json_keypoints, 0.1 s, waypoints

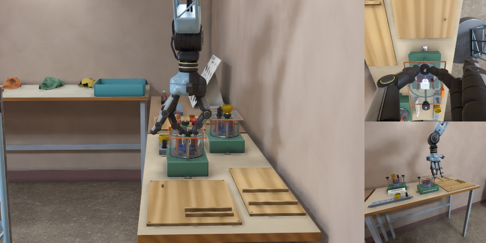R 510 -170 146, -1 0 -100, -94 34 1, 21, tips 0 -24 175, 30 103 174, 0 20 177, -30 94 177. Camera 5 -1648 484, 31 93 -20, 95 -31 0
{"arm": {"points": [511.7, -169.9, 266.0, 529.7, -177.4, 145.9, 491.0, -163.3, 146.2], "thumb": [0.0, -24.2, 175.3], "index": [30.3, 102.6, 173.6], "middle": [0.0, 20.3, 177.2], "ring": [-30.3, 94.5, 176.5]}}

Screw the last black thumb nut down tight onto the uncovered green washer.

{"arm": {"points": [511.4, -169.5, 266.2, 521.9, -177.1, 146.1, 499.3, -162.3, 146.2], "thumb": [0.0, -13.6, 171.6], "index": [30.3, 108.7, 169.7], "middle": [0.0, 5.8, 171.8], "ring": [-30.3, 94.2, 176.7]}}
